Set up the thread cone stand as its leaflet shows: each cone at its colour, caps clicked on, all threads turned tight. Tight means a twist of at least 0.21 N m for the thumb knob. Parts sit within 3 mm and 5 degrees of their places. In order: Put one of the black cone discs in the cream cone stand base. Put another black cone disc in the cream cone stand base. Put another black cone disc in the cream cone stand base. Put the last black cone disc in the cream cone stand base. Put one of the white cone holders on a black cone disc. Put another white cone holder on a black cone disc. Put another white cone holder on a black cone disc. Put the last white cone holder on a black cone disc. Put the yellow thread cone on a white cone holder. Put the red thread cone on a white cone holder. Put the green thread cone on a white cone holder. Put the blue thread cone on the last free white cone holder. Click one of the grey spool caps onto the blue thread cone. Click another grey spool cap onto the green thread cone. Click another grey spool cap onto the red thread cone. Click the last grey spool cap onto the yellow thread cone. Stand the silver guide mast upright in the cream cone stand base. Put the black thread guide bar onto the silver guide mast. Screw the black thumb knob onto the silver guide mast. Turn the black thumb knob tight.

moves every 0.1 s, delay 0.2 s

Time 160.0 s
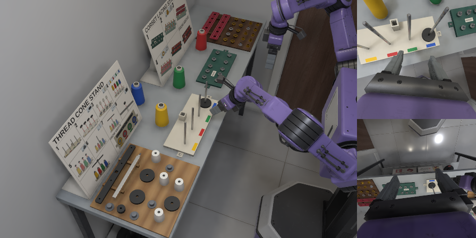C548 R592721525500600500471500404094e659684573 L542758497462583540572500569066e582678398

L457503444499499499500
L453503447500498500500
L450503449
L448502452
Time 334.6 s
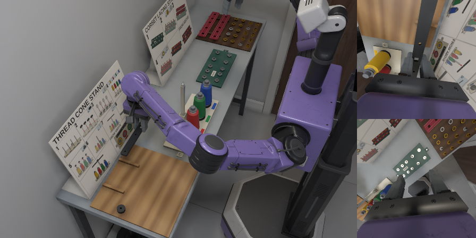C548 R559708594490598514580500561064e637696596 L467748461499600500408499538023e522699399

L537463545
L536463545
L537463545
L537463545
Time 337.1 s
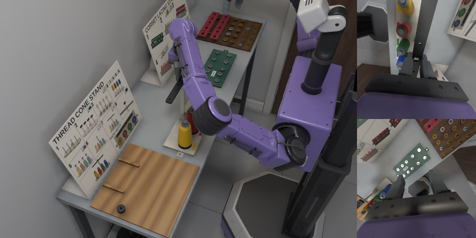C548 R559708594489598514580500561064e637696596 L506726502500600500408500539023e526688422

hold
hold
hold
hold
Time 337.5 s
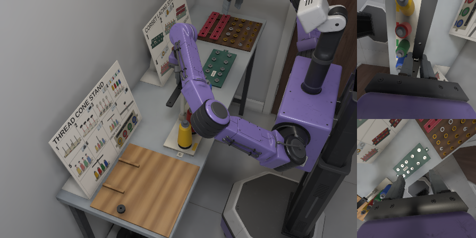C548 R559708594489598514580500561064e637696596 L506730502500600500408500539023e525690421

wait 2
L500500499
hold
L500502499
L500505499
L500507499
L500508499
hold
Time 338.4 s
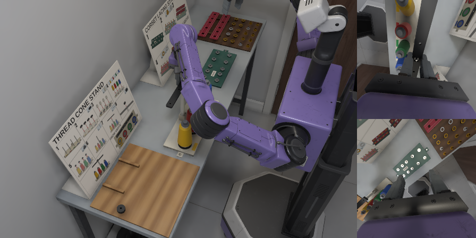C548 R559708594489598514580500561064e637696596 L506731501500600500408500539023e524690421

hold
hold
hold
L500501500500500500513
hold
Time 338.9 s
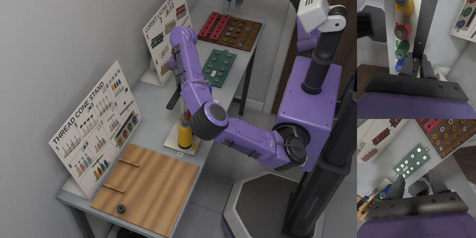C548 R559708594489598514580500561064e637696596 L506733501500600500408500539023e524691420

hold
hold
hold
hold
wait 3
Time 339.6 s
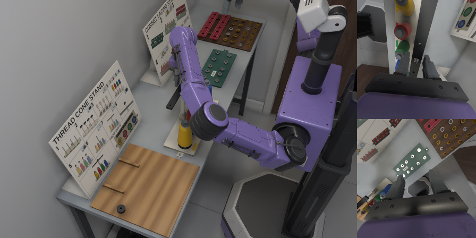C548 R559708594489598514580500561064e637696596 L506733501500600500408500539036e524691420

hold
L500490500
L500479499
L498463496
L495454489
L487456475
L479467460
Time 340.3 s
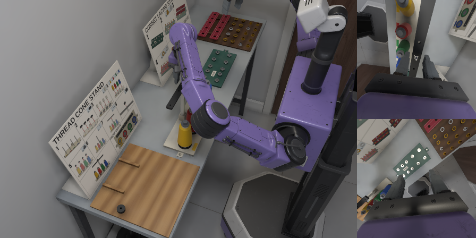C548 R559708594490598514580500561064e637696596 L506728501500600500408500539036e525689421

L473487448
L470506442
L469519440
L469526441499500500500
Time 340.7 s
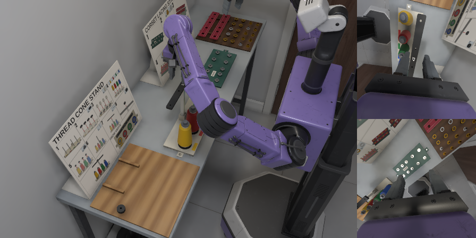C548 R559708594489598514580500561064e637696596 L502716493500600500408500539036e529684414

L470529441
L470529442
L470530441
L470529441499500500503
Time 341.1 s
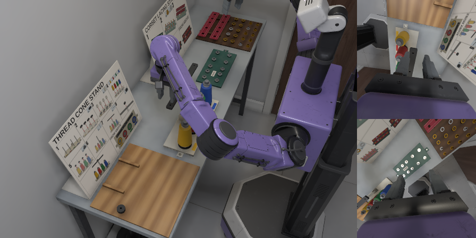C548 R559708594489598514580500561064e637696596 L491723471500600501408500539036e528689399

L470529441
L470529442
L470529442
L470529442
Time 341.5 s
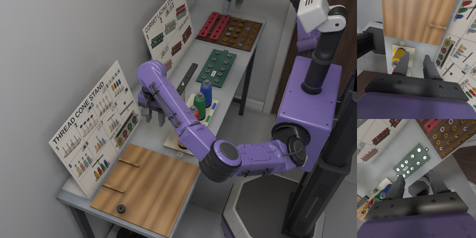C548 R559708594489598514580500561064e637696596 L481733452500600500408500539039e530695386

L470529442
L470530441500499500500
L469530442
L469530441
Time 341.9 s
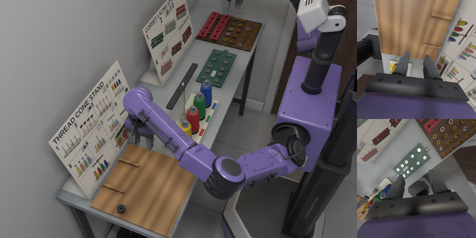C548 R559708594489598514580500561064e637696596 L472741436500600500408500539039e532701377

L469529441
L470529442
L472529446
L476529452
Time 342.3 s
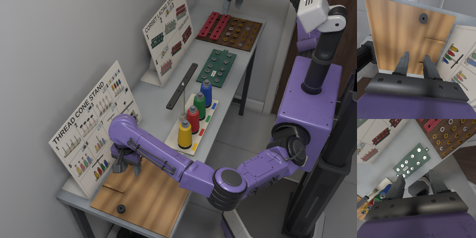C548 R559708594489598514580500561064e637696596 L461752414500600500408500539039e533707373

L483528466
L490526480
L495518492
hold
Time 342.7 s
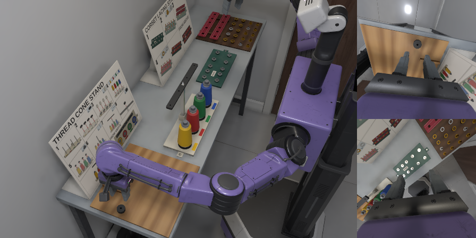C548 R559708594489598514580500561064e637696596 L453761398501600500408501539039e532711372

hold
hold
hold
hold
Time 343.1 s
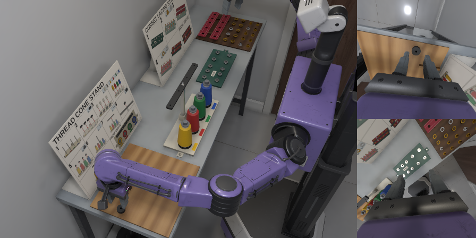C548 R559708594489598514580500561064e637696596 L452766396500600500408500539039e532712372

hold
L501502500500503500500
L501505501500507500500
L501510501500511500500
L501516501499513500500
L501524501500511500500
L501530500
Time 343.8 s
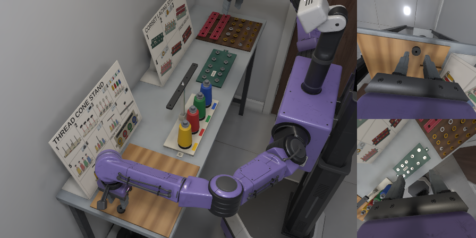C548 R559708594489598514580500561064e637696596 L452767396500600500410500544039e532713372

L501530500
L500525500
L500516500
hold
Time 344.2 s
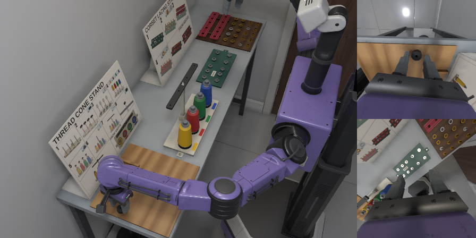C548 R559708594489598514580500561064e637696596 L452776397500600500415500552039e532715371

hold
hold
hold
L500500500499500500483
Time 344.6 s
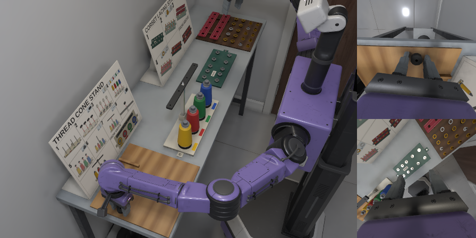C548 R559708594489598514580500561064e637696596 L452780397500600500415500553039e532716371

hold
hold
hold
L500500500500500500493
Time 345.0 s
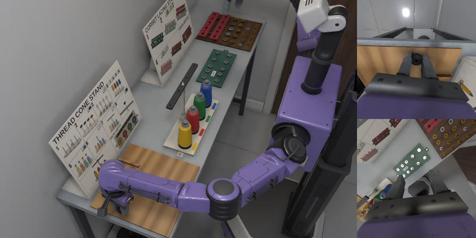C548 R559708594489598514580500561064e637696596 L452780396500600499415500552028e532716371

L500500500501500500504
hold
hold
hold
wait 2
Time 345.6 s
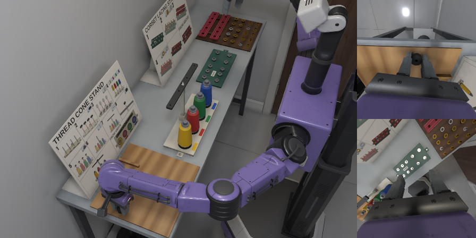C548 R559708594489598514580500561064e637696596 L452780397500600500415500553028e532716371

L501489501499499500500
L502478503499497500500
L505463509500495500500
L509453517500493500500
L515449529500491500500
L521451540500490500500
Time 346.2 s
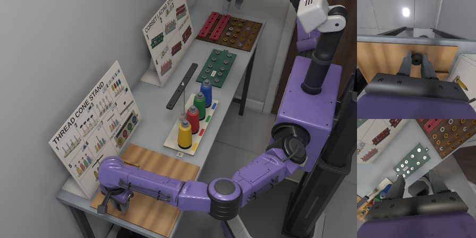C548 R559708594490598514580500561064e637696596 L453775397500600499414500550028e532715371

L526457550500490499500
L529462555500491499500
L531465558500491499500
L531466559500491500500e496487512
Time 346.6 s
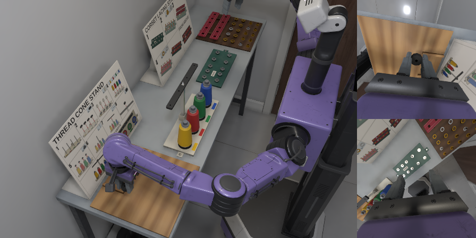C548 R559708594490598514580500561064e637696596 L458759409499600500409500541028e533709371

L532466559500491500500
L532467559500491500500
L532467560501491499500
L531467560501491499500
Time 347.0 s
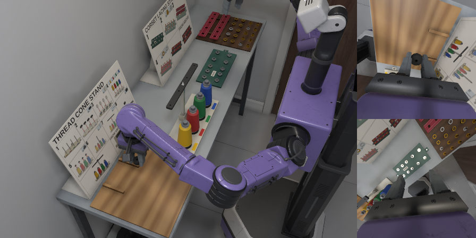C548 R559708594490598514580500561064e637696596 L468748427499600499405500532028e532704375

L531467559501491499500
L531467559500491500500
L531467559500490500500
L531467559500490500500
